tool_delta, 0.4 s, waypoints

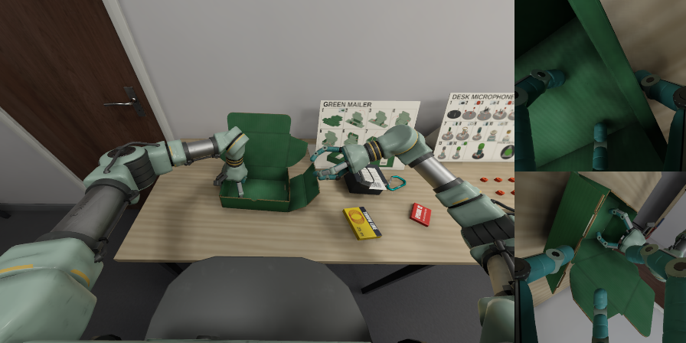R 205 412 414, -84 54 8, -54 -84 6, 65, tips 0 -41 146, 35 20 146, -35 20 146. L -94 555 449, -9 100 1, -99 -9 9, 85, tips 0 49 147, 44 -26 146, -45 -25 146. Base. Head 1 45. Camera 1375, 0 71 70, 100 0 0

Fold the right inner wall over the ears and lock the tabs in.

R499488484496500500515t500493501i507504501m493504501 L501502509498500500479t500500500i491503500m508502500 B500500500 E500500
